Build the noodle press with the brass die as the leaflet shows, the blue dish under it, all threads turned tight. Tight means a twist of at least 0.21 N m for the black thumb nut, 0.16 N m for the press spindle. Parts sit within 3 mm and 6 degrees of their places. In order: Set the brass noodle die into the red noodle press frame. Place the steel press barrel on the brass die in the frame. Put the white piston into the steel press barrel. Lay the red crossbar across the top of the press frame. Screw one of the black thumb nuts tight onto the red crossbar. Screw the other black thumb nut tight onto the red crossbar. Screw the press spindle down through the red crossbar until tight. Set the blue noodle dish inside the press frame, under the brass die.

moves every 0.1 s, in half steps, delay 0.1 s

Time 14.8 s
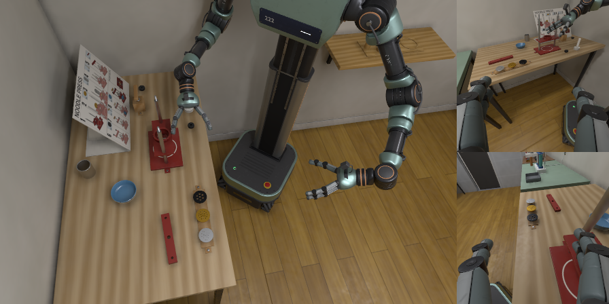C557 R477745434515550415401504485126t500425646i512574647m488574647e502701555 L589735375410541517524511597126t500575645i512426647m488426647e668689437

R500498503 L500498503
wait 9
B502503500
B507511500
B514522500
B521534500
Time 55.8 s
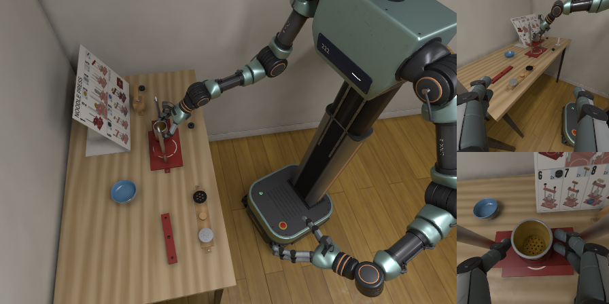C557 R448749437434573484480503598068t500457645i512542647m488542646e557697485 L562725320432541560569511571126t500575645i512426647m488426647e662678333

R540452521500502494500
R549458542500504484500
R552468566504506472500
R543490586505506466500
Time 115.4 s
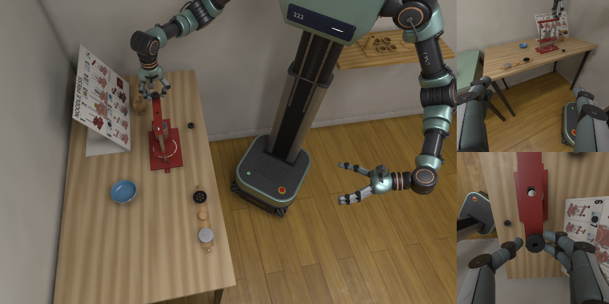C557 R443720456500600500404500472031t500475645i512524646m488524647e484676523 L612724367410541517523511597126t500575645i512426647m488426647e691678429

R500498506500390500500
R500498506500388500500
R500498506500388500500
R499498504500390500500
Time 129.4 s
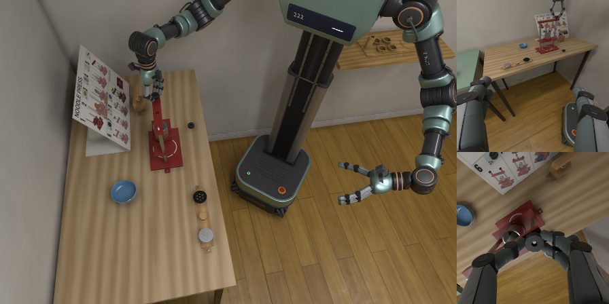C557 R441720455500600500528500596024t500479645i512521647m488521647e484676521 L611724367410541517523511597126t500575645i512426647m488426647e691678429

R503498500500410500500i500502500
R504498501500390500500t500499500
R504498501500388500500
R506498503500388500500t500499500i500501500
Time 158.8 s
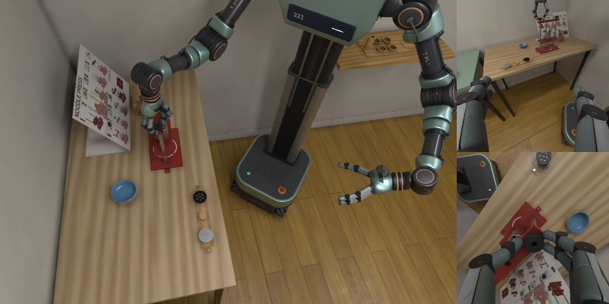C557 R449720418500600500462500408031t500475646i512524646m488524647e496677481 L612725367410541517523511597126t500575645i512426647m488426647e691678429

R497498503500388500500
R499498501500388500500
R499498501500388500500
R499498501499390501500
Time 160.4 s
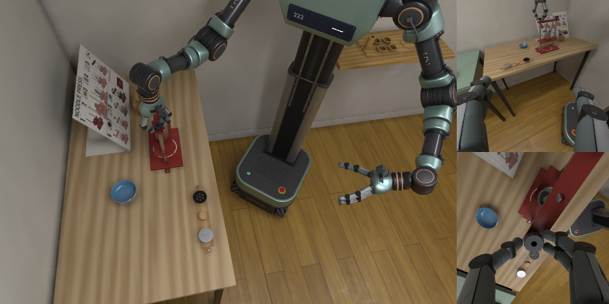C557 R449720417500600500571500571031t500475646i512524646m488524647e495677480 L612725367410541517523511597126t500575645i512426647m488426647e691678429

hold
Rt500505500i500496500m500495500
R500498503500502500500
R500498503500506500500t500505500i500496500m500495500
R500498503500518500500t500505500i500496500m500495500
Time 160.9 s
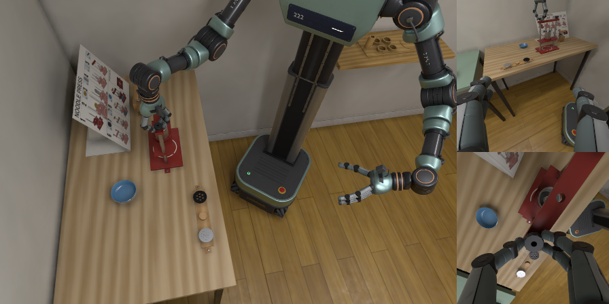C557 R449720417500600500571500570025t500479646i512521646m488520647e495677480 L612725367410541517523511597126t500575645i512426647m488426647e691678429

R500500503500554500500t500500499i500495500m500499500
R500500503500590500500t500510496i500494498m500492497
R499500504500610500500t500519492i500487495m500485494
R499498504500614500500t500527487i500482492m500479491
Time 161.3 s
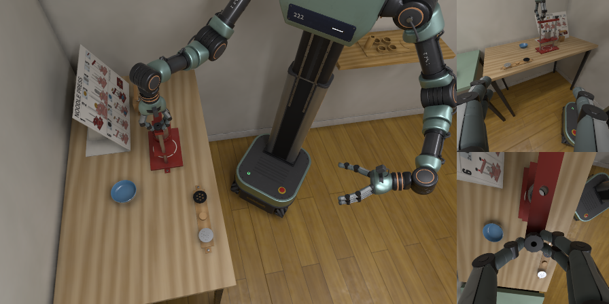C557 R449720417500600500598500522020t500481645i512519646m488518646e495677481 L612725367410541517523511597126t500575645i512426647m488426647e691678429

R500498506500614500500m500480492
R501498504500614500500i500481493
R501498504500614500500t500525488m500479492
R501496504500614500500
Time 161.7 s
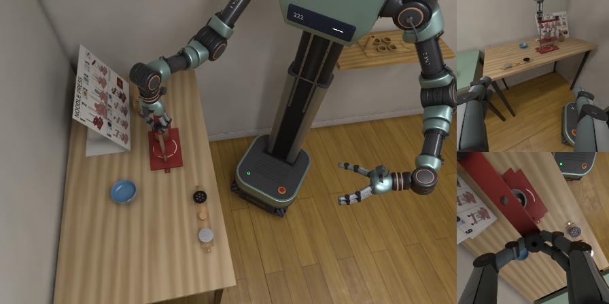C557 R449720418500600500583500444019t500482645i512518646m488518646e495677481 L612725367410541517523511597126t500575645i512426647m488426647e691678429

R501498504500612500500
R503498503500612500500
R503498503500612500500
R503498503500612500500
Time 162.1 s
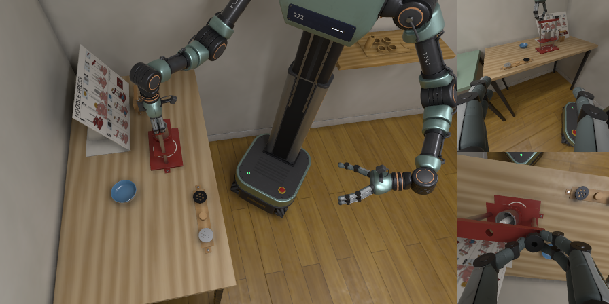C557 R449720418500600500518500402019t500482645i512518646m488518646e495677481 L612725367410541517523511597126t500575645i512426647m488426647e691678429

R503498503500616500500
R503498503500614500500
R503498503500614500500
R503498503500614500500
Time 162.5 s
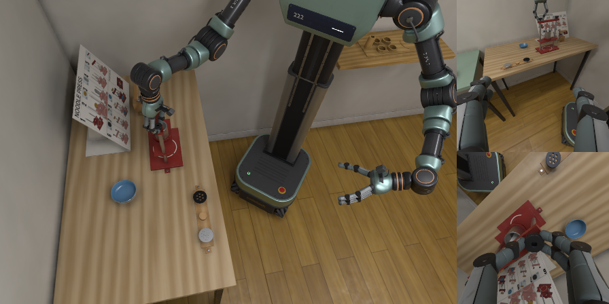C557 R449720418500600500440500420019t500482645i512518646m488518646e496677481 L612725367410541517523511597126t500575645i512426647m488426647e691678429

R501498501500614500500
R501498501500614500500
R501498501500612500500
R501498501499612499500
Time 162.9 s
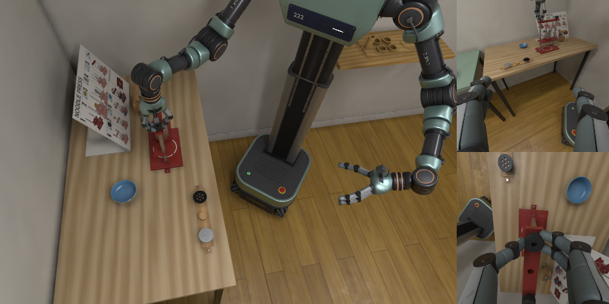C557 R450720418500600500401500487019t500482645i512518646m488518646e496677481 L612725367410541517523511597126t500575645i512426647m488426647e691678429

R501498501499616499500
R500498500500614500500
R500498500500614500500
R500496500500614500500
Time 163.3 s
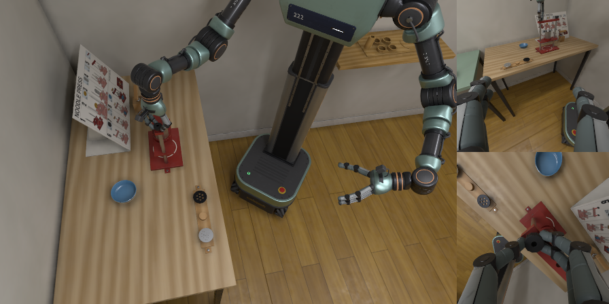C557 R450721417500600500423500563019t500482645i512518646m488518646e496677481 L612725367410541517523511597126t500575645i512426647m488426647e691678429

R499498501500614500500
R499498501500614500500
R500498503499612499500
R500498503499610499500
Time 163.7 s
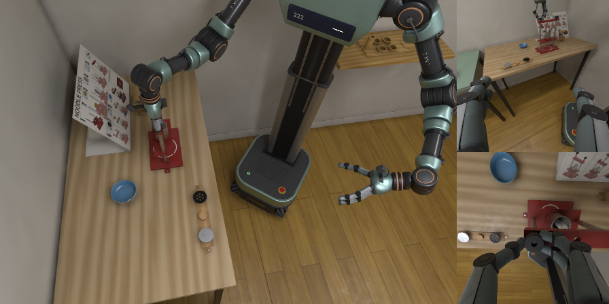C557 R449721417500600500493500600019t500482645i512518646m488518646e496677480 L612725367410541517523511597126t500575645i512426647m488426647e691678429

R500498503500592500500
R500498503500568500500
R500498503500538500500
R500496503500514500500
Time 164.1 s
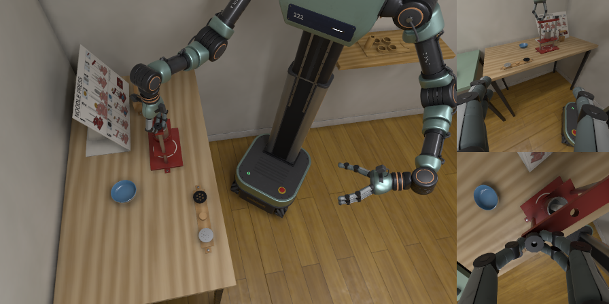C557 R449721417500600500541500591019t500482645i512518646m488518646e496677480 L612725367410541517523511597126t500575645i512426647m488426647e691678429

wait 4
R501496504
hold
hold
Rt500513495i500490496m500489496
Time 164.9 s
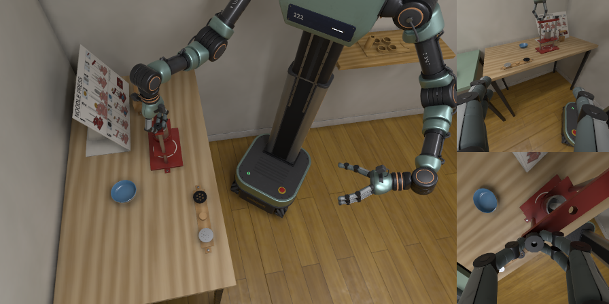C557 R449721417500600500542500591019t500482645i512518646m488518646e496677480 L612725367410541517523511597126t500575645i512426647m488426647e691678429

Rt500499500i500499500m500499500
R501496504499490501500t500499500i500501500m500501500
R501496501499474501500t500498500i500503500m500503500
R501496501500442500500t500498500i500504500m500504500
R503496503500410500500
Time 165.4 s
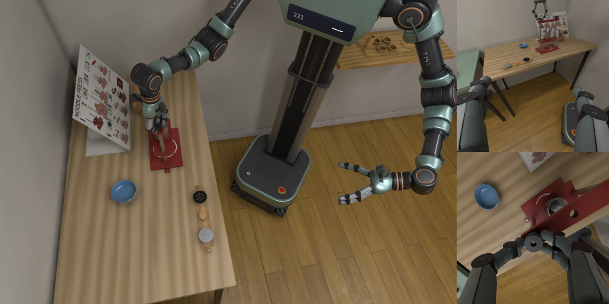C557 R449720417500600500530500595025t500478645i512521646m488520647e496677481 L612725367410541517523511597126t500575645i512426647m488426647e691678429

R503498503500394500500
R501500504500390500500t500499500m500502500
R501498504500388500500t500498500
R501498504500386500500
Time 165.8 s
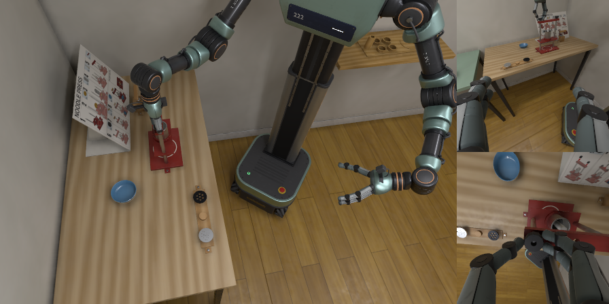C557 R450720417500600500457500590029t500477645i512523646m488523647e496677481 L612725367410541517523511597126t500575645i512426647m488426647e691678429

R501498504500388500500i500501500
R501498504500388500500
R501498504500390500500
R501498504500388500500
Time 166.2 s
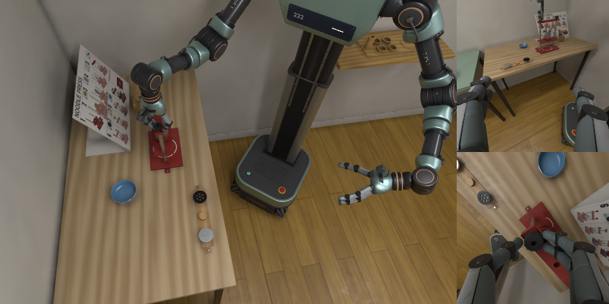C557 R450720418500600500405500531031t500475645i512524647m488524647e496677481 L612725367410541517523511597126t500575645i512426647m488426647e691678429

R500498506500388500500
R499498504500390500500
R499498504500388500500
R500498503499388499500
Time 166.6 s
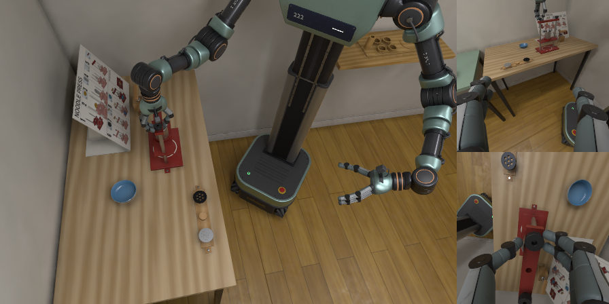C557 R450720418500600500416500446031t500475645i512524647m488524647e496677481 L612725367410541517523511597126t500575645i512426647m488426647e691678429

R499498504499386499500
R499498504499388501500
R497498503499388501500
R499498501500386500500
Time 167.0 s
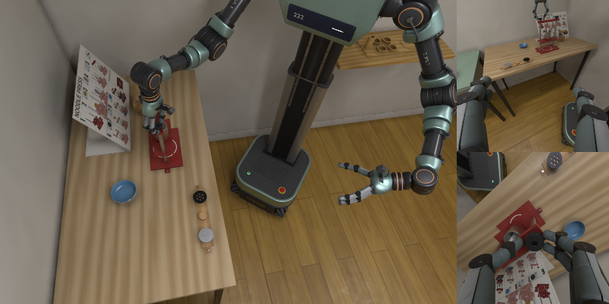C557 R449720418500600499481499402031t500475645i512524647m488524647e495677482 L612725367410541517523511597126t500575645i512426647m488426647e691678429

R499498501500388500500
R499498501500390500500
R499498501499386501500
R499496501499388501500
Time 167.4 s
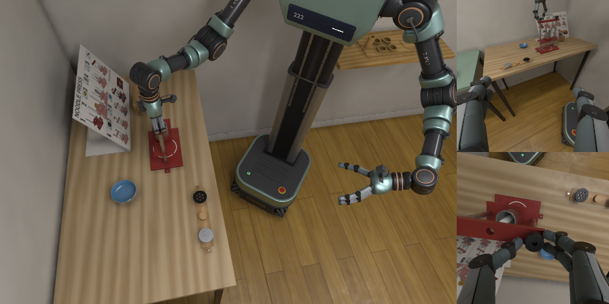C557 R449720418500600500548500412031t500475645i512524647m488524647e495677481 L612725367410541517523511597126t500575645i512426647m488426647e691678429

R501498501500388500500
R500498500500390500500
R500498500500386500500
R501498501499386501500
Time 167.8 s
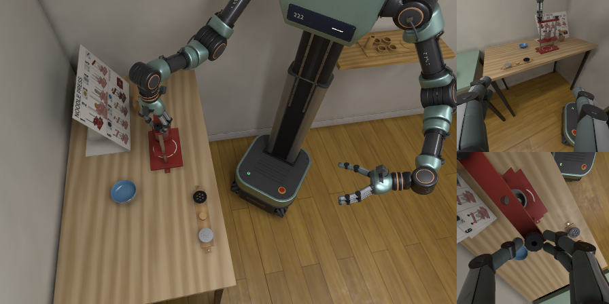C557 R449720418501600500598499482031t500475645i512524647m488524647e495677481 L612725367410541517523511597126t500575645i512426647m488426647e691678429

R501498501499386501500
R501500501500392500500
R501498501500404500500
R501498501500426500500
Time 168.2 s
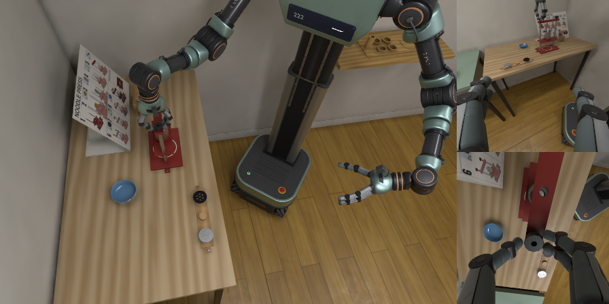C557 R449720417501600500583500556031t500475645i512524647m488524647e495676481 L612725367410541517523511597126t500575645i512426647m488426647e691678429

R501498501499458501500
hold
hold
R500498503500500500500
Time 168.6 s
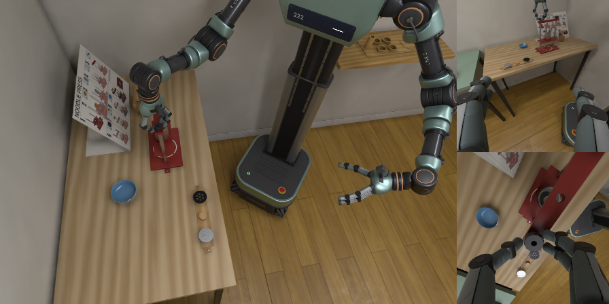C557 R449720417500600499571500570031t500475645i512524647m488524647e495677481 L612725367410541517523511597126t500575645i512426647m488426647e691678429

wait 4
R503500503
hold
hold
hold
Rt500505500i500495500m500494500
R500498503500502500500
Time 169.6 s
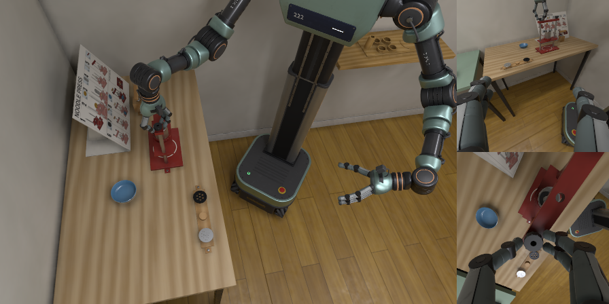C557 R449720417500600499571500570031t500475645i512524647m488524647e495677481 L612725367410541517523511597126t500575645i512426647m488426647e691678429

R500498503500506500500t500505500i500495500m500494500
R500498503500518500500t500499500i500495500m500494500
R500498503500554500500t500505498i500496499m500496498
R499498504500590500500t500516494i500490496m500489495
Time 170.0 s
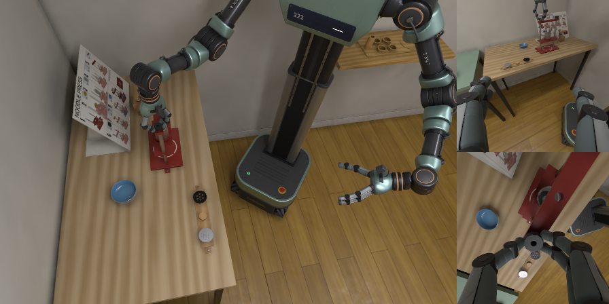C557 R449720417500600500578500563024t500478646i512519647m488518647e495677481 L612725367410541517523511597126t500575645i512426647m488426647e691678429

R499500504500608500500t500525489i500484493m500482492
R499498504500614500500t500526488i500482493m500480492
R500498506500612500500i500481493
R500498506500616500500m500479492
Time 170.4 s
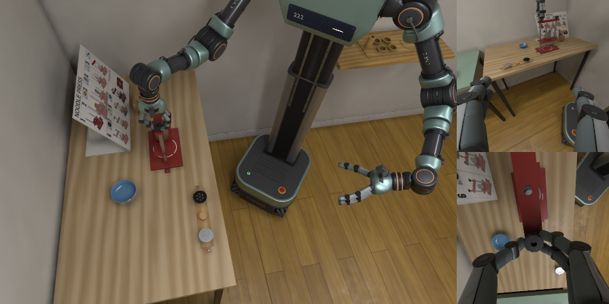C557 R449720417500600500600500492019t500481645i512518646m488518646e495677481 L612725367410541517523511597126t500575645i512426647m488426647e691678429

R500498506499614499500
R501498504499614499500
R501498504500612500500
R501498504500612500500
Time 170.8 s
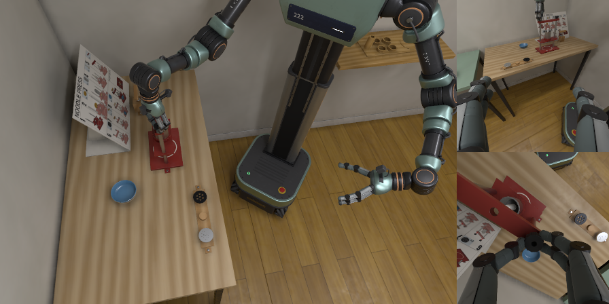C557 R449720418500600499563499422019t500481645i512518646m488517646e495677481 L612725367410541517523511597126t500575645i512426647m488426647e691678429

R501498504500614500500
R501498504500614500500
R503498503500616500500
R503498503499616499500
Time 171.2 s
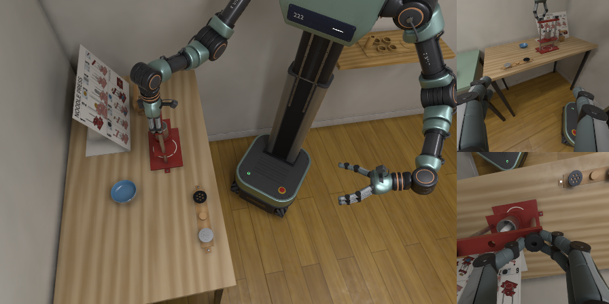C557 R449720418500600500487500401019t500481645i512518646m488517646e496677482 L612725367410541517523511597126t500575645i512426647m488426647e691678429

R503498503499614499500
R503498503501612499500
R503498503501614499500
R503498503500614500500
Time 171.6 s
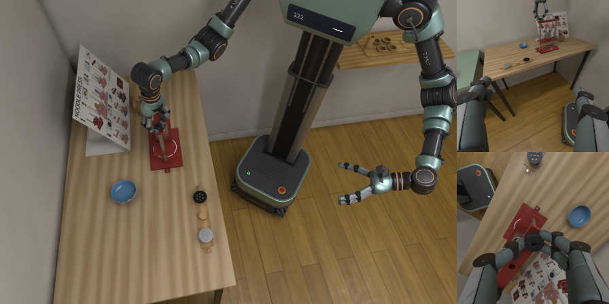C557 R450720418500600500419500441019t500481645i512518646m488517646e496677481 L612725367410541517523511597126t500575645i512426647m488426647e691678429

R503498503500614500500
R501498501500612500500
R501498501499612499500
R501498501499614499500
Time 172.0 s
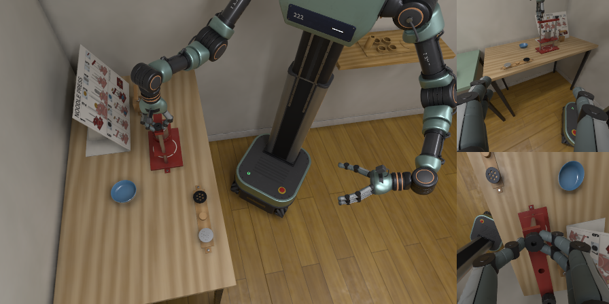C557 R450720418500600500400500507019t500481645i512518646m488517646e496677481 L612725367410541517523511597126t500575645i512426647m488426647e691678429

R501498501500616500500
R501498501500614500500
R501498501500612500500
R500498503499612499500
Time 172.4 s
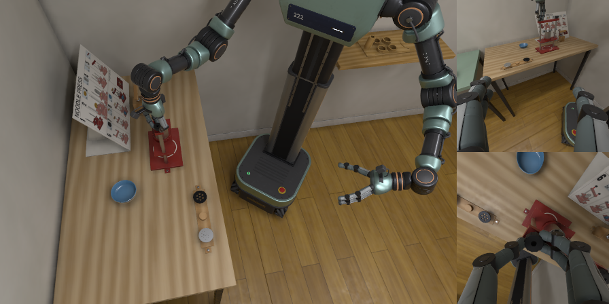C557 R450720417500600500437500578019t500481645i512518646m488517646e496677481 L612725367410541517523511597126t500575645i512426647m488426647e691678429

R500498503499614499500
R500498503500612500500
R500498503500594500500
R500498503500570500500
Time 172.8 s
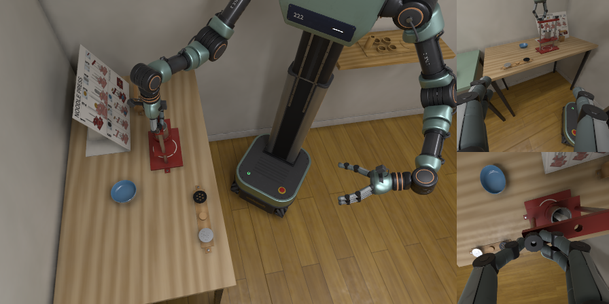C557 R449720417500600500519500598019t500481645i512518646m488517646e496677481 L612725367410541517523511597126t500575645i512426647m488426647e691678429

R500498503499538499500
R500498503500514500500
hold
hold
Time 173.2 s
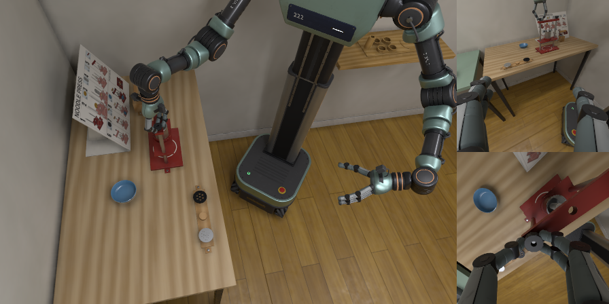C557 R449721417500600500542500591019t500481645i512518646m488517646e496677480 L612725367410541517523511597126t500575645i512426647m488426647e691678429

Rt500519492i500486494m500484494
R500498503500498500500t500507498i500495499m500495499
R501498501500490500500t500499500i500501500m500501500
R501498501499476499500t500498500i500502500m500502500
R503498503497442500500t500497500i500503500m500503500
